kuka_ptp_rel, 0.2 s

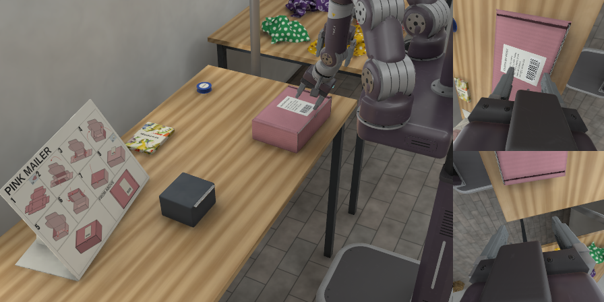R joints 17 30 -1 140 -138 -3 32, 354 -268 182, 14 0 -99, 99 -2 14, 94. L joints -47 29 36 106 32 -18 -79, 365 -78 117, 40 -18 -90, -91 0 -41, 59. Torso joints 783. Base. Camera -195 1378 1076, 42 -68 -60, -87 -49 -5

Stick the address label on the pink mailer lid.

R: PTP_REL {A1 -0.07, A2 0.44, A3 -0.56, A4 0.12, A5 -0.47, A6 -0.01, A7 0.54}
L: PTP_REL {A1 1.56, A2 0.38, A3 -4.30, A4 1.31, A5 2.28, A6 6.13, A7 -4.01}
L: GRIP(55.7)
